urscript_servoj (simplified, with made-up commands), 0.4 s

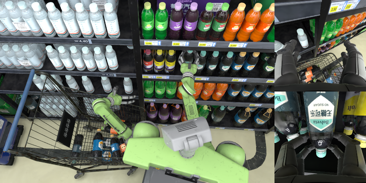R joints -37 3 70 66 -20 -66 -49, 654 80 1259, 99 11 0, -11 99 0, 54, tips 19 -32 146, 18 38 146, -18 23 146, -18 -18 145. L joints 67 -24 78 76 122 -149 104, 402 436 1025, 73 -32 -60, -31 -94 12, 126, tips 18 73 147, 18 -73 147, -18 -73 147, -18 73 147. Torso joints 644. Base. Camera -250 86 2432, 43 17 -88, 27 -96 -5
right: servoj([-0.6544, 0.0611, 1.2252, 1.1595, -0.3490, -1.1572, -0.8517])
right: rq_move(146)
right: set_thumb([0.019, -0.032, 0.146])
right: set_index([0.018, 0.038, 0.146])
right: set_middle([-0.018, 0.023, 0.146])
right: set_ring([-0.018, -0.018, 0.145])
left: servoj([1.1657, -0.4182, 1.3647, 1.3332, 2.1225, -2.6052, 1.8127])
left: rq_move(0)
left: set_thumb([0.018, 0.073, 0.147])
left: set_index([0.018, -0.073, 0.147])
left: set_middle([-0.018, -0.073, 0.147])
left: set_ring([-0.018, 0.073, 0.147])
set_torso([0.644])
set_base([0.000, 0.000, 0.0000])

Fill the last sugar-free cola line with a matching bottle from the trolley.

right: servoj([-0.6526, -0.0090, 1.1813, 1.1987, -0.4002, -1.0846, -0.8192])
right: rq_move(177)
right: set_thumb([0.018, 0.005, 0.130])
right: set_index([0.019, -0.013, 0.123])
right: set_middle([-0.017, -0.024, 0.117])
right: set_ring([-0.018, 0.022, 0.121])
left: servoj([1.3051, -0.3810, 1.2788, 1.3301, 1.8844, -2.6135, 1.7505])
left: set_ring([-0.018, 0.073, 0.146])
set_base([0.000, 0.000, -0.0004])
